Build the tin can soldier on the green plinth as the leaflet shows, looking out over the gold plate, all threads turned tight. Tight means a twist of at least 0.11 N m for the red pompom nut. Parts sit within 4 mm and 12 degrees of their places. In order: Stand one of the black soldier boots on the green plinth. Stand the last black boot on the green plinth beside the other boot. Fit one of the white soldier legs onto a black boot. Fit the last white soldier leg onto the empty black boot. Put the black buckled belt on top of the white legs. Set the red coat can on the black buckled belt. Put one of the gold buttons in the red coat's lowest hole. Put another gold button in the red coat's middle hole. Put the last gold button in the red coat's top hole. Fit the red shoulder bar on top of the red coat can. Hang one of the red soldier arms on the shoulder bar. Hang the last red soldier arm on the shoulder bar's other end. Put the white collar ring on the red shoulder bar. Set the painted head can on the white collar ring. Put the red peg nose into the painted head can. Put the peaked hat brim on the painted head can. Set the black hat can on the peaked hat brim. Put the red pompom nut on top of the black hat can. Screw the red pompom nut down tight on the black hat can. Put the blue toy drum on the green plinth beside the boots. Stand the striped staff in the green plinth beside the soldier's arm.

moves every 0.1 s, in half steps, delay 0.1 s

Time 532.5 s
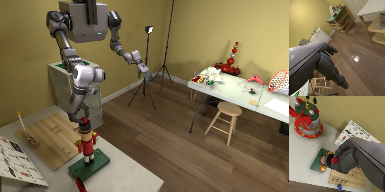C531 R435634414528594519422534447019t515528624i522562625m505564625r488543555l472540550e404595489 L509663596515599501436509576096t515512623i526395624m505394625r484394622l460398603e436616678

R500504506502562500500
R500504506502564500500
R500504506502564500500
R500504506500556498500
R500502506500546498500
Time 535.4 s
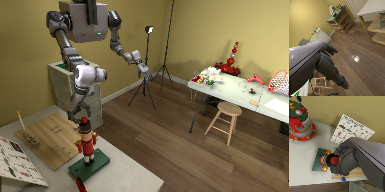C531 R436633414526594522428534440038t515520624i523574625m505573625r489540566l473538560e403595489 L509663596515599501436509576096t515512623i526395624m505394625r484394622l460398603e436616678

R506502498500392500500
R506500498500394500500
R506500500500392500500
R506500502500390498500
R506500502500394498500
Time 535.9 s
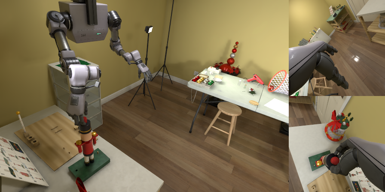C531 R436633414495594534513535407038t515520624i523574625m505573625r489540566l473538560e398600489 L509663596515599501436509576096t515512623i526395624m505394625r484394622l460398603e436616678

R506500502500392500500
R506498506500392500500
R502500506500394498500
R500500506500394498500
R500500506500390500500
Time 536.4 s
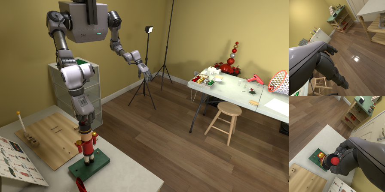C531 R436633415470594517582534454038t515520624i523574625m505573625r489540566l473538560e395598486 L509663596515599501436509576096t515512623i526395624m505394625r484394622l460398603e436616678

R500500506500392500500
R498500508500392500500
R496498506500390500500
R496500506500394500500
R496500504500394500500
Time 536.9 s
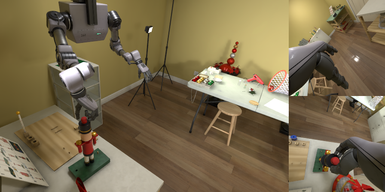C531 R436633415472594480577534554038t515520624i523574625m505573625r489540566l473538560e400586481 L509663596515599501436509576096t515512623i526395624m505394625r484394622l460398603e436616678

R494502504500406500500
R496502502500422500500
R498502502500448500500t500504500i500498500m500497500
R498500500500476500500t500505500i500496500m500496500
Rt500505500m500496500
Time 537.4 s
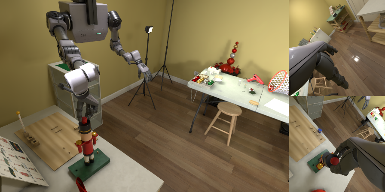C531 R436633415489594468532534588033t515523624i523572625m505570625r489540566l473538560e404578480 L509663596515599501436509576096t515512623i526395624m505394625r484394622l460398603e436616678

Rt500505500i500496500m500496500
Rt500504500i500496500m500496500
Rt500504500i500496500m500496500
Rt500505500i500496500m500495500
Rt500499500i500496500m500501500
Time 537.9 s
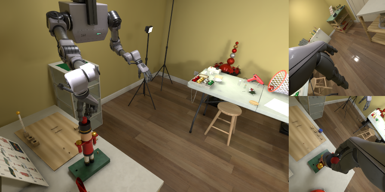C531 R435633415489594468532534588023t515527625i522566625m505566625r489540566l473538560e404578480 L509663596515599501436509576096t515512623i526395624m505394625r484394622l460398603e436616678

Ri500496501m500501500
R500502500t501508498i500499500m500496499
Rt502520495i500495498m500491497r500500497l500500498
Ri500495497
Rt502520494i499492497m500491496r500500497l500500497
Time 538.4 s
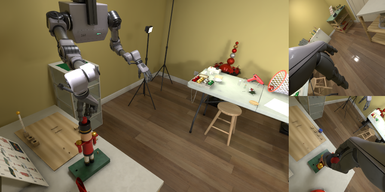C531 R435633415488594468533534588020t515529624i522564625m505565625r489540564l473538558e404578480 L509663596515599501436509576096t515512623i526395624m505394625r484394622l460398603e436616678

R500504500t502520493i499491497m500489496r500500497
R502504500500514500500r500500497l500500498
R504504500500538500500t502521493r500500497l500500498
R504504500500566500500t502524492i499490497m500487495r500501497l500500498
R504504498500590500500t503527490i499489496m500486494l500500498
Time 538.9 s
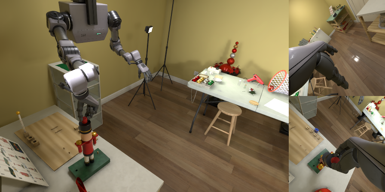C531 R436634415480594472555534576020t515529624i522564625m505565625r489540559l473538555e402581480 L509663596515599501436509576096t515512623i526395624m505394625r484394622l460398603e436616678

R504504496500604500500t503528489i499488496r500501498l500501498
R504504494500608500500r500501498l500501498
R504504494500608500500m500485494l500501498
R502504494500608500500
R500504494500612500500r500501499l500501499
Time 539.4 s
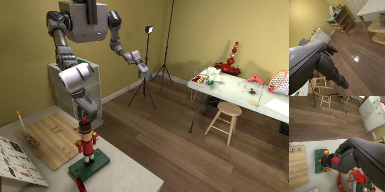C531 R437634415466594498594534506019t514530624i522563625m505565625r488542557l473539552e397591482 L509663596515599501436509576096t515512623i526395624m505394625r484394622l460398603e436616678

R498504494500612500500
R496504494500612500500
R496504496500608500500
R494504496500610502500
R494504498502608502500
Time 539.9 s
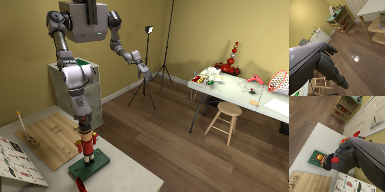C531 R436634414484594530546534418019t514530624i522563625m505565625r488543556l472540551e396600488 L509663596515599501436509576096t515512623i526395624m505394625r484394622l460398603e436616678

R494504498502610500500
R492504500500610500500
R492504502500610502500
R494504504502610502500
R494504506502610500500
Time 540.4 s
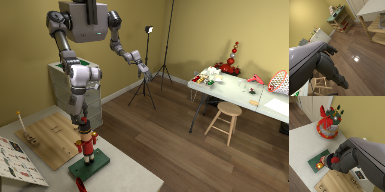C531 R436634414514594531463534414019t514530624i522563625m505565625r488543556l472540551e399600490 L509663596515599501436509576096t515512623i526395624m505394625r484394622l460398603e436616678

R494504506502610500500
R496504506502610500500
R498504508500610500500
R498504510500598500500
R498504508502580500500
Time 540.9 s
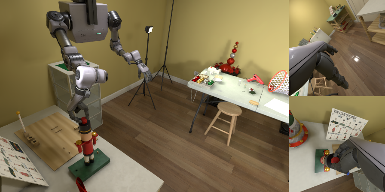C531 R435634414534594504407534486019t514530624i522563625m505565625r488543556l472540551e405592488 L509663596515599501436509576096t515512623i526395624m505394625r484394622l460398603e436616678

R500504504502552500500
R502504504502526500500
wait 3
Rt502514496i500494498m500492497
Rt500499500i500499500m500499500
Ri500501500m500501500
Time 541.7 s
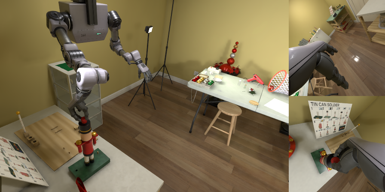C531 R435634414533594495407534517020t514529624i522563625m505565625r488543556l472540551e407586486 L509663596515599501436509576096t515512623i526395624m505394625r484394622l460398603e436616678

hold
Rt500501500i500501500m500502500
R500502500t500500499i500501500m500502500
Rt500496500i501505500m500505500
Rt501491500i501510500m500507500r500498505l500499504
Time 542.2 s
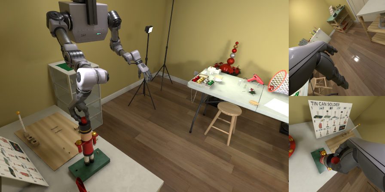C531 R435634414534594495407534517024t514527624i522565625m505567625r488543556l472540551e407586486 L509663596515599501436509576096t515512623i526395624m505394625r484394622l460398603e436616678

Rt501493500m500505500r500499505l501498505
Rt501497500i500504500r500500506l501498506
Ri500499500r500499505l500499504
Rr500499504l500500503
R500498500498486500500r500499503
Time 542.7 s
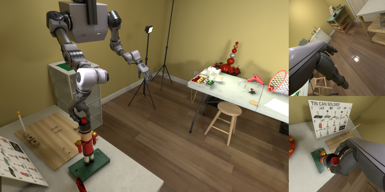C531 R435634414534594495407534517039t515520624i523574625m505573625r489541564l473538558e407586486 L509663596515599501436509576096t515512623i526395624m505394625r484394622l460398603e436616678

R500494498498460500500i500500501
R502494496500434500500
R502496494500412500500
R504498492500398500500
R504500494500394500500
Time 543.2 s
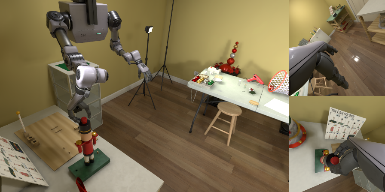C531 R435633414532594513413534464038t515520624i523573626m505573625r489540566l473538559e404594489 L509663596515599501436509576096t515512623i526395624m505394625r484394622l460398603e436616678

R506500496500392500500
R506502498500392500500
R506500498500392500500
R506500500500394500500
R508500502500390498500
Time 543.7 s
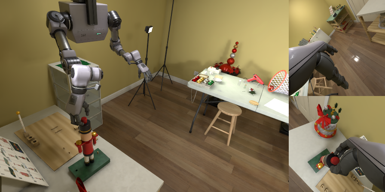C531 R436633414505594534484534407038t515520624i523573626m505573625r489540566l473538559e399600490 L509663596515599501436509576096t515512623i526395624m505394625r484394622l460398603e436616678

R506500502500392498500
R504498502500394500500
R506500506500392500500
R504500506500390500500
R500500506500392500500
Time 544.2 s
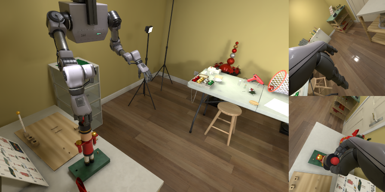C531 R437633415476594525564534432038t515520624i523573626m505573625r489540566l473538559e396599487 L509663596515599501436509576096t515512623i526395624m505394625r484394622l460398603e436616678

R500498506500392498500
R500500508500392498500
R498500506500394500500
R496500506500394500500
R496500506500392500500
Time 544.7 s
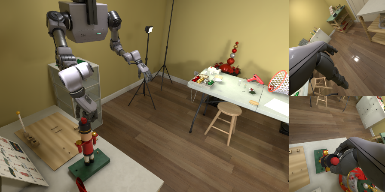C531 R436633415467594493592534518038t515520624i523573626m505573625r489540566l473538559e397591482 L509663596515599501436509576096t515512623i526395624m505394625r484394622l460398603e436616678

R496500504500392500500
R496500504500404500500
R496502502500422500500
R496504502500446500500t500503500i500495500m500497500
R498502500500476500500t500505500i499494500m500495500
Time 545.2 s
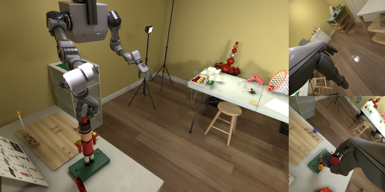C531 R436633415486594469541534585038t515520624i523573626m505573625r489540566l473538559e404579480 L509663596515599501436509576096t515512623i526395624m505394625r484394622l460398603e436616678

Ri499494499m500495500
Rt500504500i499493499m500495500
Rt500504500m500495500
Rt500504500i500496500m500495500
Rt500499500i500501500m500495500
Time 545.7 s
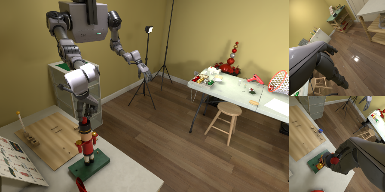C531 R436634415489594468532534588024t515526624i522564625m505566625r489540566l473538559e404578480 L509663596515599501436509576096t515512623i526395624m505394625r484394622l460398603e436616678

Rm500498500
Rt501511497i500495499m500496498r500500499l500500499
Rt502521494i499490497m500493496r500500497l500500497
Rt501514497i500494499m500495498
R500502500t501515496i499493498m500493497r500500497l500500498
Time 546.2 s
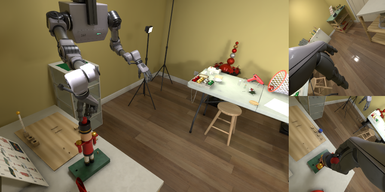C531 R436634415489594468532534588020t515528624i522563625m505563625r489540563l473538557e404578480 L509663596515599501436509576096t515512623i526395624m505394625r484394622l460398603e436616678

R500504500500514500500t502518495i499492498m500492497r500500497l500500498
R502504500500540500500t502519494i499491497m500491496l500500498
R504504498500568500500t502521494i499490497r500500497l500500498
R504502496500590502500t502524492i499489496m500490495l500501498
R504502496500604500500t503526491i499488496m500488495r500501497l500501498
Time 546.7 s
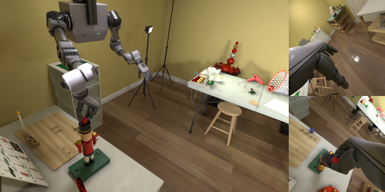C531 R436634415475594476568534565020t514528624i522562625m505563625r489540559l473538554e401583480 L509663596515599501436509576096t515512623i526395624m505394625r484394622l460398603e436616678

R504504494500608500500t504527490l500501498
R504504494500608500500m500487495r500501498l500501498
R502504494500608500500r500501499
R498504494500608500500
R498504494500608500500
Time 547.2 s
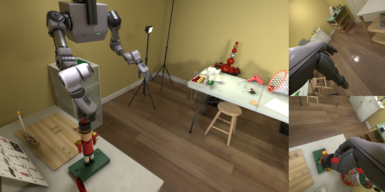C531 R436634415467594509591534477020t515528624i522563625m505563625r488542556l472540551e396595484 L509663596515599501436509576096t515512623i526395624m505394625r484394622l460398603e436616678

R498504494500610502500
R496504496500606502500
R494504496500608502500
R494504498500608500500
R494504500500608500500
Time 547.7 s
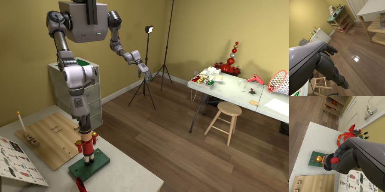C531 R436634414491594533527534410019t515528624i522563625m505563625r488542556l472540551e396600489 L509663596515599501436509576096t515512623i526395624m505394625r484394622l460398603e436616678

R492504502502608502500
R492504502502610502500
R494504504502608502500
R496504506502608500500
R496504506502608500500
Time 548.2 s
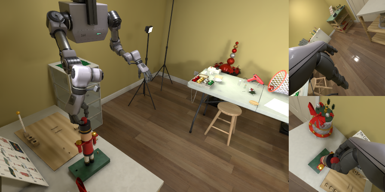C531 R436634414523594526438534429020t515528624i522563625m505564625r488542556l472540551e402597490 L509663596515599501436509576096t515512623i526395624m505394625r484394622l460398603e436616678

R496504508502610502500
R498504510502610502500
R498504508500596500500
R500504508500580500500
R500504506502552500500
